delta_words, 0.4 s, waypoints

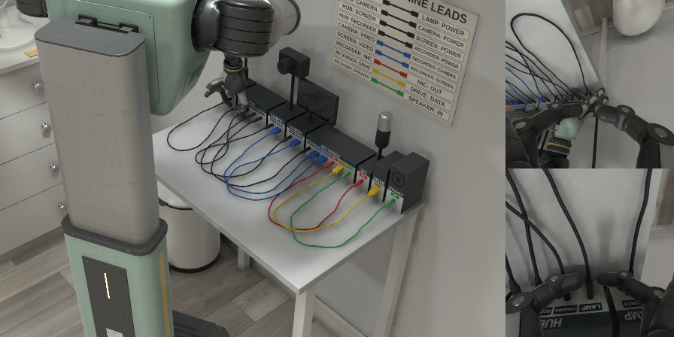R -36 1123 1770, 0 100 8, -68 -5 73, 14, tips 0 -17 129, 23 102 129, 0 15 130, -23 103 129. L -241 995 1760, 51 85 9, -29 7 95, 15, tips 0 17 129, 23 -102 129, 0 -15 131, -23 -103 129. Base. Camera 1156, 1 61 79, 100 -2 0

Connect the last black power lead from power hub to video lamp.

R left 3 up 46 near 34 tipaway 0 close 1t500500500i500500500r500500500 L right 0 open 1t500501500i500499499m500500500r500500501 B500500500
